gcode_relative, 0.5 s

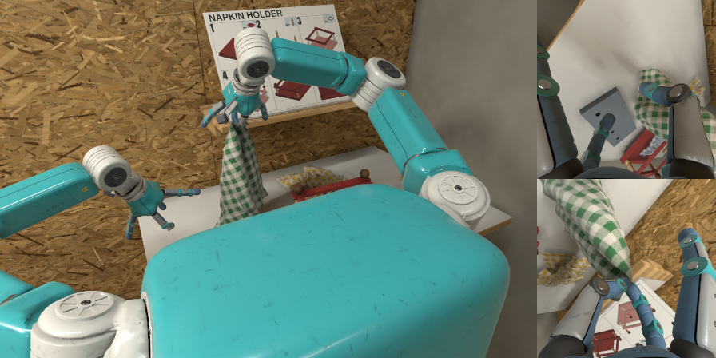R 486 -62 342, 63 2 -77, 77 -7 63, 0, tips 0 -2 121, 76 0 122, 0 6 122, -76 0 122. L 466 142 145, 33 -41 -85, 94 9 32, 45, tips 0 29 124, 96 0 108, 0 -29 124, -94 0 111. Base. Camera -248 178 603, 80 -35 -49, -42 -91 -4

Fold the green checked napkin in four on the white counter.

T1 G91 G1 X0.0 Y0.0 Z27.6
T2 G91 G1 X0.0 Y0.0 Z0.0 A0.0 B0.0 C0.0 S44.7
